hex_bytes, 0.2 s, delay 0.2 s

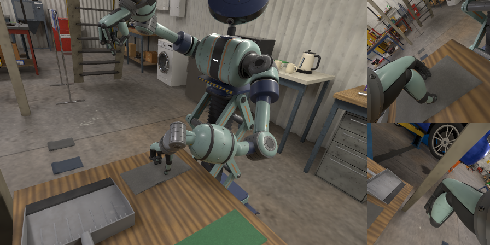R -221 134 725, 0 100 0, -83 0 -56, 0, tips 21 44 80, 17 48 124, 6 44 74, -10 40 66. L -36 513 616, 0 100 -1, 56 -1 -83, 49, tips 14 -15 124, 24 -80 125, 7 -80 125, -10 -40 66. Camera 1379, 4 46 89, 100 -9 0

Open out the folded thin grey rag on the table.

800800800800800800FFF8008008008008008008008008008008008008698E68018037F785F7A8800800800800800800800800800800800800
